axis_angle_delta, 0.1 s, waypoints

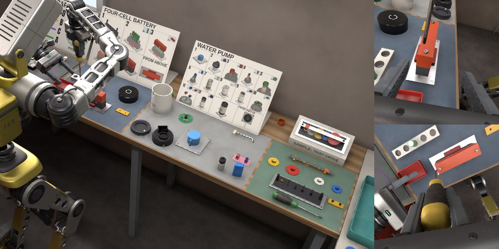R 433 57 264, 3 3 -100, -17 -99 -4, 29. L 406 121 113, 7 -89 -45, -100 -8 0, 80. Base. Camera -790 -1109 1381, 67 33 -67, 53 -84 11

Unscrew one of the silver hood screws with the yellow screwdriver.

right position: -0.1 -0.1 -0.9; rotation: -0.25 0.26 -0.93 7.4; gripper: 0.0
left position: 0.0 0.0 0.0; rotation: 0.09 -0.97 -0.24 0.8
base: 0.0 0.0 0.0
